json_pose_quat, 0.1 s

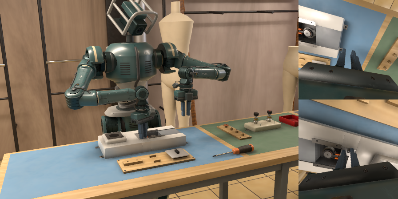R 375 -57 64, 0 0 -100, 47 -88 0, 14. L 343 185 135, -1 -1 -100, -1 100 -1, 17. Base. Camera 1665 -469 556, -92 32 -23, 34 94 -3
{"right": {"position": [0.375, -0.057, 0.064], "rotation": [0.001, -0.971, -0.241, -0.002], "gripper": 0.014}, "left": {"position": [0.343, 0.185, 0.135], "rotation": [0.004, 0.005, -1.000, 0.006], "gripper": 0.017}, "base": [0.000, 0.000, 0.000]}

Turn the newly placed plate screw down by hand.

{"right": {"position": [0.375, -0.058, 0.065], "rotation": [0.001, -0.875, -0.484, -0.002]}}
